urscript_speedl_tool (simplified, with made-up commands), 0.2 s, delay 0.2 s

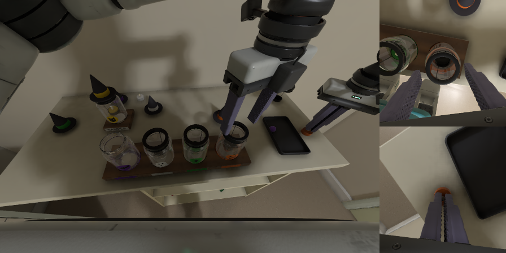R 443 362 279, 0 100 0, -84 0 54, 5. L 124 240 199, 0 100 0, 91 0 42, 75. Base. Head 0 52. Camera 1307, 0 79 61, 100 0 0

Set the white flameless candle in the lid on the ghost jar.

right: speedl(in_tool([0.000, 0.000, -0.049, 0.00, 0.00, 0.00]), a=5)
right: rq_move(255)
left: speedl(in_tool([0.044, -0.023, -0.005, 0.00, 0.00, -0.31]), a=5)
left: rq_move(185)
set_base([0.000, 0.000, 0.00])
set_head([0.00, 0.00])
